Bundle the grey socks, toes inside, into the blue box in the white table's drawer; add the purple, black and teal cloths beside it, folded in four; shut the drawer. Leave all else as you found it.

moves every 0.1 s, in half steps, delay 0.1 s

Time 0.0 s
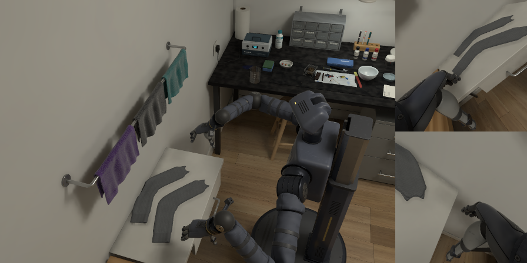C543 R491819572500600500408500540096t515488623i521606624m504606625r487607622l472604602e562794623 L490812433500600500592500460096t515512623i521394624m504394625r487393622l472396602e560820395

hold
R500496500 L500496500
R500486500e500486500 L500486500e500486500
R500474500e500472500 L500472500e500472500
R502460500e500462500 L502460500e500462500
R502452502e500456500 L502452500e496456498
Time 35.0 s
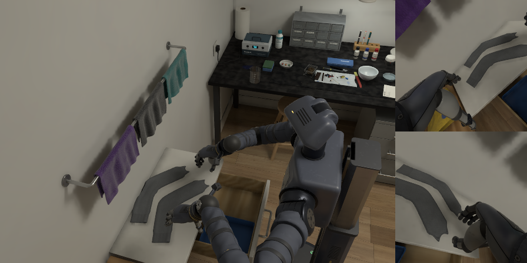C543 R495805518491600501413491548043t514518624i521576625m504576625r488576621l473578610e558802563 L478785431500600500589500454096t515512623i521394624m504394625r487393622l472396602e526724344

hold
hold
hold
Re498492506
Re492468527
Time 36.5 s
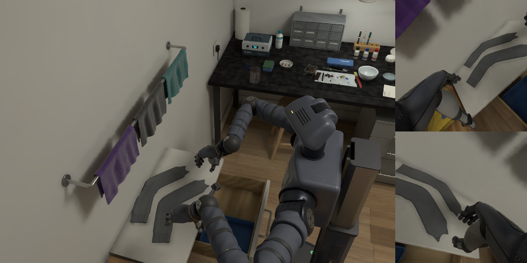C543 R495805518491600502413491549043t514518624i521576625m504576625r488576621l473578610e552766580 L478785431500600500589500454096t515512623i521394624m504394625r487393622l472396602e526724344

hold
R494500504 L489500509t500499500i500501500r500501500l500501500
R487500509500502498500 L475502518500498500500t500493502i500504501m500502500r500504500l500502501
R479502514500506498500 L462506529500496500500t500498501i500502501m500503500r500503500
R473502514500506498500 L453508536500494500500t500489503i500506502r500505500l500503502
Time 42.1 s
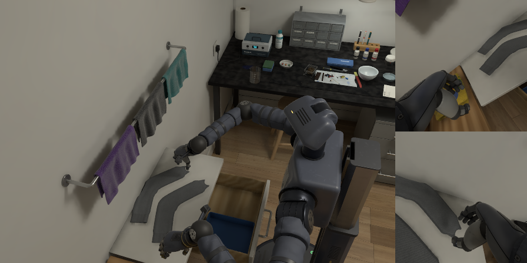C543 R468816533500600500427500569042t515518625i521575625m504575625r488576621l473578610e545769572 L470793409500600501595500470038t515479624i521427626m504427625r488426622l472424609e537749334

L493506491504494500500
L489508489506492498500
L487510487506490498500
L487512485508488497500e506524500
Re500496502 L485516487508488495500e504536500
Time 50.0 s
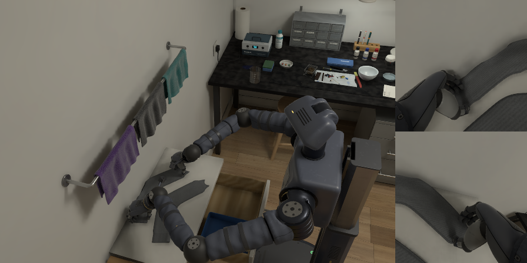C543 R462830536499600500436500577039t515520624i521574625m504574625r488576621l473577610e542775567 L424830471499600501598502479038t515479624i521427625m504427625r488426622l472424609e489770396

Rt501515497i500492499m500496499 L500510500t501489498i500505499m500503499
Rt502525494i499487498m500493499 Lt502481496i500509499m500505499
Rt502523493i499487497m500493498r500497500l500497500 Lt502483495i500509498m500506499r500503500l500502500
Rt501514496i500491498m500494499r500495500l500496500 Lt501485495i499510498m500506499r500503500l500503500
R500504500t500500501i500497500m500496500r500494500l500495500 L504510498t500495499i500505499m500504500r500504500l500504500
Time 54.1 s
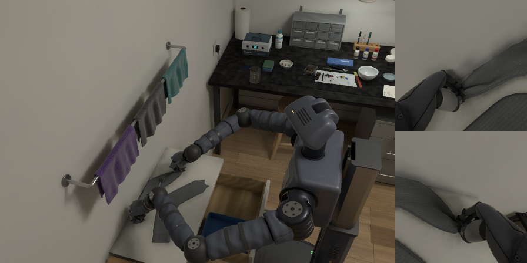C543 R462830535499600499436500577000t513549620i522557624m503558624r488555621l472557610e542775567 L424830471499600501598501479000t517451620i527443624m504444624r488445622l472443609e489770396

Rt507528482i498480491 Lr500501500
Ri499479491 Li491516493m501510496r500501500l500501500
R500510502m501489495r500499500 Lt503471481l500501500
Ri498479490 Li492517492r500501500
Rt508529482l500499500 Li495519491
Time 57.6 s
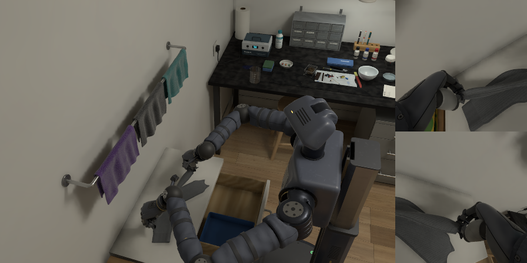C543 R479812519501600500433501575000t514550620i524556625m504558625r488553621l472555610e541770567 L443812454501600500599499484000t512449620i520442625m503442625r488447621l472446609e495761373

R511506489 L513504487
R508504493 L509504491
R504502496
hold
hold
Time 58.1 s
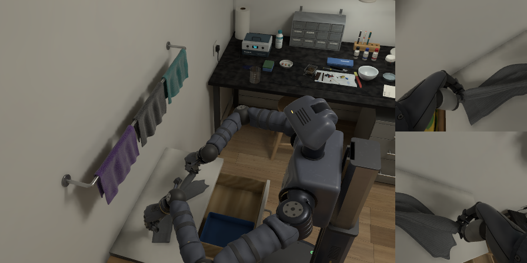C543 R481813517501600500433501575000t514550620i524556625m504558625r488553621l472555610e540771567 L445812452501600500599499484000t512449620i520442625m503442625r488447621l472446609e496762371

hold
hold
hold
R500500502500500502500
hold
R502500500
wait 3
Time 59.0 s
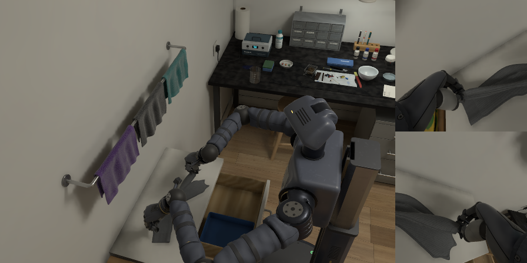C543 R481813518500600500433500575000t514550620i524556625m504558625r488553621l472555610e541771567 L445812452501600500599499484000t512449620i520442625m503442625r488447621l472446609e496762371

hold
R500500500
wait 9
R498492500e496484502 L498492498
R496484498e494472504 L496484498
R492476499e492466503 L492476499
R490472499e492474499 L490472499
R486474501500498500500e494480498 L488474499500498502500
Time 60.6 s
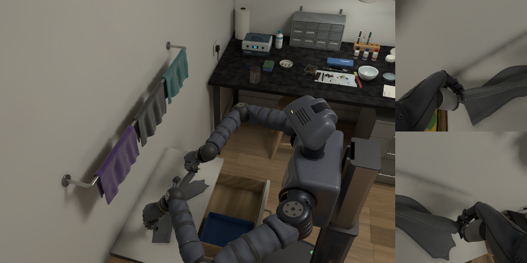C543 R479808517500600500433500575000t514550620i524556625m504558625r488553621l472555610e539765567 L443808452501600500599499484000t512449620i520442625m503442625r488447621l472446609e496760371

R484478501 L484478499
R482486499500500502500 L482486501
R480494500 L480494502
R474500502 L476500502
R468502505 L470502502
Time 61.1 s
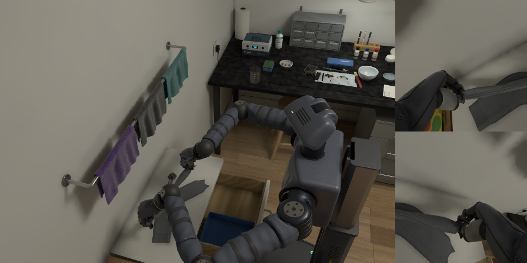C543 R475805517500600500433500574000t514550620i524556625m504558625r488553621l472555610e537763565 L439805452500600500599500485000t512449620i520442625m503442625r488447621l472446609e495759373

R470504504 L470506504
R474506504 L474508504
R486510501 L484510501
R498514498 L496514500e500500500
R506520498 L506520498e504504494
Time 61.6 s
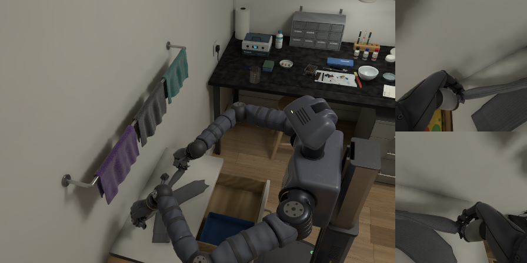C543 R469807518500600500433500574000t514550620i524556625m504558625r488553621l472555610e536764563 L433807452500600500599500485000t512449620i520442625m503442625r488447621l472446609e493760376

R512524497 L512522495e504506494
R516528497 L516526495
R516526495 L518526495
R516524495 L518524495
R518520495 L518520495
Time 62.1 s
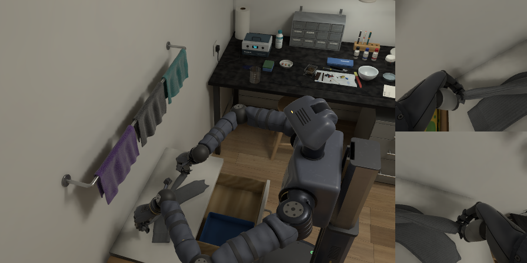C543 R472814517499600500433499574000t514550620i524556625m504558625r488553621l472555610e537768564 L436813451500600500599500485000t512449620i520442625m503442625r488447621l472446609e495762373

R520518494e506508506 L518518495
R520518494e507504508 L520518494
R522518494 L522518494
R522516494 L521516492
R521516492 L521516492
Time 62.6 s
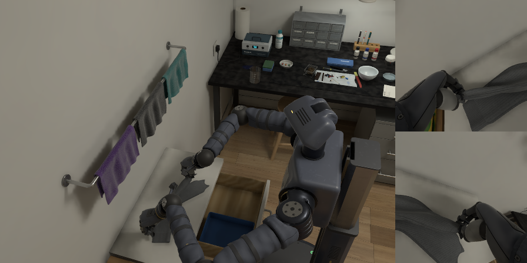C543 R478819515499600500433499574000t514550620i524556625m504558625r488553621l472555610e539770565 L442819449500600500599500485000t512449620i520442625m503442625r488447621l472446609e497764371

R521516492 L521516492
R521518492 L522518494
R520518494 L522518494
R520518494 L519518492
R519516492 L517516493
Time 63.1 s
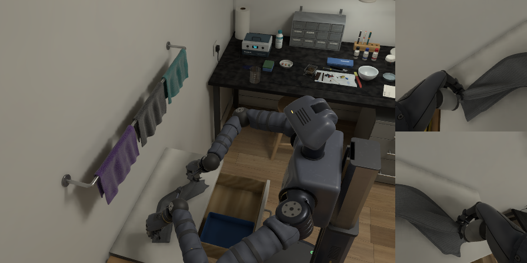C543 R483824514499600500433499574000t514550620i524556625m504558625r488553621l472555610e540774565 L447824448500600500599500485000t512449620i520442625m503442625r488447621l472446609e499766368

R518516495 L518516495
R514514495 L516514497
R512512497 L512510497
R508508497 L508508497
R504504500
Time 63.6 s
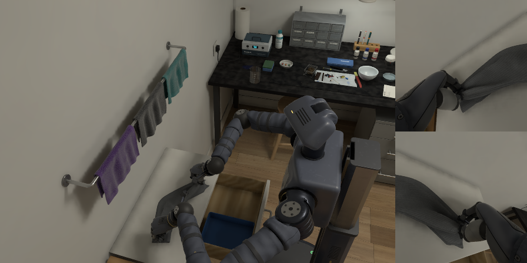C543 R486827512499600500433499574000t514550620i524556625m504558625r488553621l472555610e541776565 L451827447500600500599500485000t512449620i520442625m503442625r488447621l472446609e500767366

hold
hold
Rt506526484i496481491m501489495 L500500500t507474484i500521491m501512494
R500502500t505522487i496483493m501490496 L500502500t507478487i500518492m501511495
Rt505515493i497487495m501492497r500501500l500501500 Lt505486492i499515494m501509496r500499500l500499500
R500504498t503498501i499495499m501496499r500504500l500504500 L498502500t503502501i499506498m501503498r500496500l500495500
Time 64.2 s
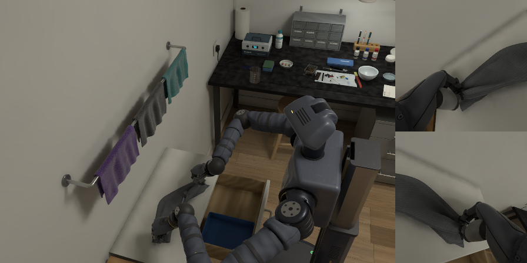C543 R487828512500600500433499574000t513550620i522557625m503559625r488553621l472555610e541777565 L451827446500600500599500485000t513449620i521442625m503442626r488447621l472446609e500768366

Rt502486504i499501500m501499500r500505500l500506500 L498502500t502514504i500501500m501500499r500494500l500494500
R500502500t503484504i500501500m501499499 L500502500t503516505i500500501m501500500
Rt504486504i500501500 Lt503515504m501500500
Rt501493502i500502501m500502500r500502500l500502500 Lt501508501i500498500m501498500r500498500l500498500
Rt500498500i500502500 L500500500t500502500m500498500
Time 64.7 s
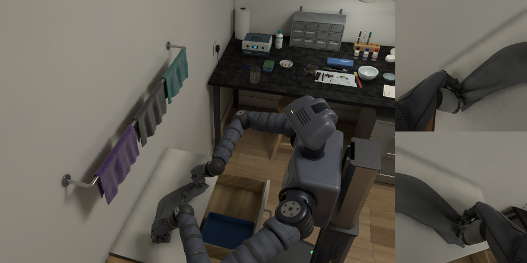C543 R487828512500600500433499574009t516534625i521558625m504558625r488558621l473561610e541777565 L451828446500600500599500485010t516466625i521442626m504442625r488441621l472440609e500768366

R500500500t499501499 Lt499499500
hold
Rt500498500i500503500m500502500r500503500l500502500 Lt500501500i500497500m500498500r500498500l500497500
Ri500502500
Li500498500r500498500
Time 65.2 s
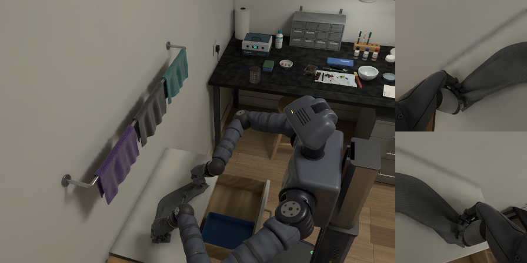C543 R487828512500600500433499574014t515532624i521561625m504561625r488562621l473564610e541777565 L451828446500600500599500485014t515468625i521439625m504439625r488438621l472436609e500768366

Lm500499500
Rt500496500i500504500m500504500r500504500l500504500 Lt500504500i500497500m500496500r500496500l501497500
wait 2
Li500499500l500499500
Rt500497500i500503500m500504500r500503500l500503500 L500502500t500503500i500496500m500497500r500497500l500496500
Ri500503500 Lm500497500
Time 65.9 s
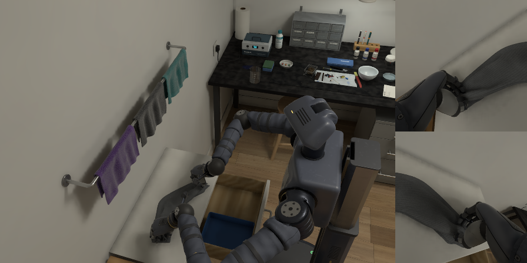C543 R487828512500600500433499574022t515528624i521565625m504565625r488566621l473568610e541777565 L451828446500600500599500485022t515472625i521435625m504435625r488434621l473432609e500768366

Lt500503500
Lr500499500
Rt500496500i500504500m500503500r500504500l500504500 Lt500503500i500497500m500497500r500497500l500497500
Lt500504500i500496500m500496500r500496500l500496500
Lt500503500i500497500
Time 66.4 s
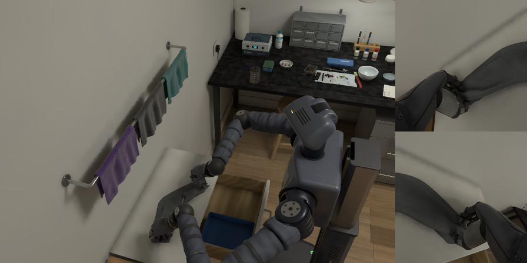C543 R487828512500600500433499574033t515523624i521571625m504571625r488572622l473574610e541777565 L451828446500600500599500485032t515477625i521429625m504430625r488429622l473427609e500768366

hold
Rt500496500i500503500m500504500r500503500l500504500 Lt500503500i500497500m500497500r500497500l500497500
Ri500503500 Lt500504500i500497500m500496500r500497500l500497500
Lm500497500
Ri500501500
hold
